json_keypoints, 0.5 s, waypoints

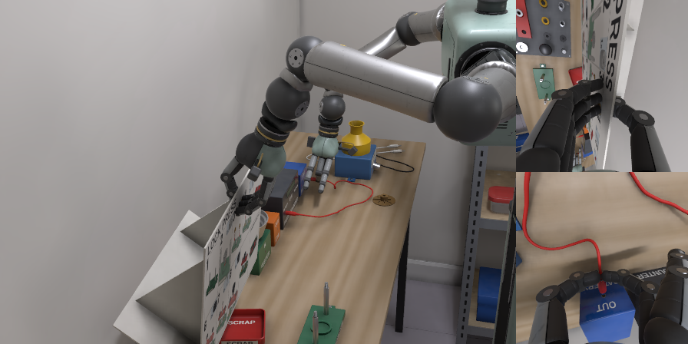R 440 -369 40, 14 16 -98, 18 97 18, 0, tips 0 -11 129, 23 95 135, 0 7 131, -23 95 135. L 549 419 400, 41 -5 -91, 90 -11 41, 0, tips 0 10 145, 23 -7 146, 0 -6 146, -23 -6 146. Base. Camera 336 1607 1056, 13 -89 -44, -99 -13 -4
{"right": {"points": [422.8, -388.1, 157.5, 437.8, -379.1, 38.4, 441.4, -359.6, 42.0], "thumb": [0.0, -11.3, 129.2], "index": [23.0, 95.1, 135.4], "middle": [0.0, 6.5, 131.1], "ring": [-23.0, 95.0, 134.8]}, "left": {"points": [500.1, 425.1, 509.0, 558.3, 417.8, 403.8, 540.2, 420.0, 395.5], "thumb": [0.0, 9.6, 144.5], "index": [23.0, -6.6, 146.3], "middle": [0.0, -6.4, 146.0], "ring": [-23.0, -6.2, 145.9]}, "base": [0.0, 0.0, 0.000]}

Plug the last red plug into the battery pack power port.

{"right": {"points": [431.5, -389.1, 154.0, 447.7, -379.8, 35.1, 451.2, -360.5, 38.7], "thumb": [0.0, -7.5, 127.4], "index": [23.0, 94.7, 135.4], "middle": [0.0, 0.3, 127.4], "ring": [-23.0, 95.1, 134.7]}, "left": {"points": [499.8, 425.3, 509.4, 558.4, 417.9, 404.4, 540.4, 420.1, 396.1], "thumb": [0.0, -15.4, 128.5], "index": [23.0, 5.4, 140.3], "middle": [0.0, 5.1, 140.6], "ring": [-23.0, 3.8, 141.9]}, "base": [0.2, 0.0, 0.000]}
